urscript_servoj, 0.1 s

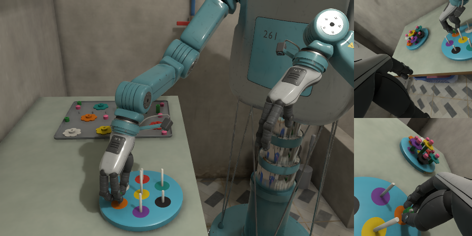R joints 48 5 -33 55 22 -54 5, 628 -101 829, 0 0 -100, 94 34 0, 7, tips 15 35 124, 24 56 125, 6 58 125. L joints 37 29 -47 139 17 -113 58, 388 132 990, 0 0 -100, -100 0 0, 96, tips 15 12 123, 21 -106 124, 4 -106 125. Torso joints 352. Base. Camera 931 357 1290, -65 -61 -44, -69 72 2
servoj([0.8318, 0.0875, -0.5792, 0.9662, 0.3899, -0.9402, 0.0814]) # right
rq_move(237) # right
set_thumb([0.015, 0.035, 0.124]) # right
set_index([0.024, 0.056, 0.125]) # right
set_middle([0.006, 0.058, 0.125]) # right
servoj([0.6541, 0.5108, -0.8142, 2.4271, 0.3010, -1.9690, 1.0190]) # left
rq_move(0) # left
set_thumb([0.015, 0.012, 0.123]) # left
set_index([0.021, -0.106, 0.124]) # left
set_middle([0.004, -0.106, 0.125]) # left
set_torso([0.352])
set_base([0.000, 0.000, 0.0000])

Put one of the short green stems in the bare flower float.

servoj([0.8310, 0.0826, -0.5801, 0.9451, 0.3896, -0.9208, 0.0765]) # right
rq_move(255) # right
set_thumb([0.015, 0.042, 0.122]) # right
set_index([0.023, 0.052, 0.124]) # right
set_middle([0.006, 0.053, 0.123]) # right
set_base([0.000, 0.000, 0.0002])
